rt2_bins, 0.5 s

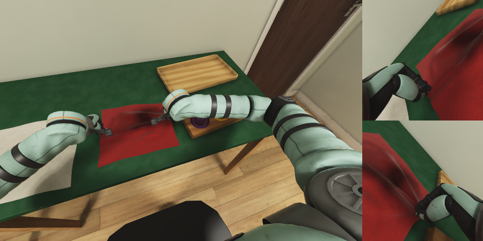R 505 -117 43, 1 1 -100, 100 -3 0, 0, tips 10 33 103, 17 41 105, 3 47 103. L 509 137 43, 0 -1 -100, -100 3 0, 0, tips 9 -36 102, 18 -38 104, 3 -48 105. Base. Camera 149 -26 531, 54 -23 -81, -32 -94 5

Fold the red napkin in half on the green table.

0 128 128 128 128 128 128 255 128 128 128 128 128 128 128 128 128 128 128 128 128 128 128 63 128 149 128 127 105 127 128 110 128 128 128 128
